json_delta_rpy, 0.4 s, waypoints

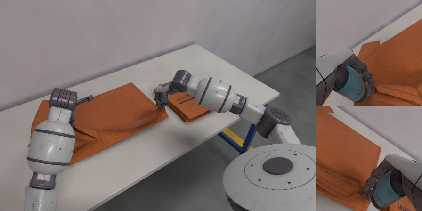R 930 23 874, -4 -1 -100, 94 34 -4, 0, tips 21 55 150, 31 66 153, 6 67 153. L 790 492 969, -4 -3 -100, -92 -39 5, 0, tips 23 -53 151, 31 -71 155, 6 -66 152. Base. Camera -63 347 1792, 72 -22 -66, -26 -97 4

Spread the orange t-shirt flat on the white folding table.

{"right": {"position": {"x": 13.1, "y": 4.6, "z": -5.0}, "rotation": {"roll": -1.1, "pitch": 2.6, "yaw": -2.7}, "thumb": {"thumb_x": 3.2, "thumb_y": 14.8, "thumb_z": -6.0}, "index": {"index_x": -1.2, "index_y": -11.6, "index_z": -4.9}, "middle": {"middle_x": -0.1, "middle_y": -2.6, "middle_z": -2.1}}, "left": {"position": {"x": 40.5, "y": 15.4, "z": -19.0}, "rotation": {"roll": -1.3, "pitch": 2.3, "yaw": 1.4}, "thumb": {"thumb_x": 1.8, "thumb_y": -17.4, "thumb_z": -7.6}, "index": {"index_x": -1.3, "index_y": 15.8, "index_z": -6.5}, "middle": {"middle_x": -0.1, "middle_y": 3.4, "middle_z": -1.7}}}
